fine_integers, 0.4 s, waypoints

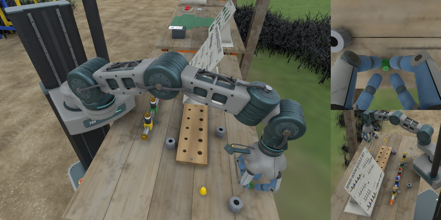R 694 286 35, 0 0 -100, 5 100 0, 27, tips 0 -23 157, 23 0 157, 0 23 158, -23 0 157. Base. Camera 776 -108 588, -61 46 -65, 61 79 -2
69420,28626,3456,-721,-31371,69,2744,0,-2308,15723,2268,0,15689,0,2336,15753,-2327,0,15703,0,0,0

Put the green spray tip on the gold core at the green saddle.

69415,28650,2092,-727,-31402,45,2796,0,-2379,15735,2278,0,15685,0,2347,15750,-2419,0,15750,12,0,-4
